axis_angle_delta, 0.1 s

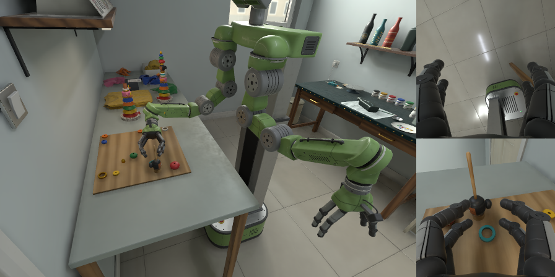R 526 64 82, 16 89 -43, 98 -17 0, 46, tips 18 -31 147, 18 31 147, -18 31 147, -18 -31 147. L 29 660 124, -2 19 -98, 93 -36 -9, 126, tips 18 74 147, 18 -74 147, -18 -74 147, -18 74 147. Base. Camera 556 833 664, -31 -77 -56, -94 35 4

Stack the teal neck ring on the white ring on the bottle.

right position: 0.0 0.0 -1.5; rotation: 0.64 0.19 0.74 0.7; gripper: 4.6; thumb: 0.0 -0.1 0.0; index: 0.0 0.0 0.0; middle: 0.0 0.0 0.0; ring: 0.0 0.0 0.0
left position: 0.0 0.0 0.0; rotation: 0.99 0.10 0.00 0.1
base: 0.0 0.0 0.0
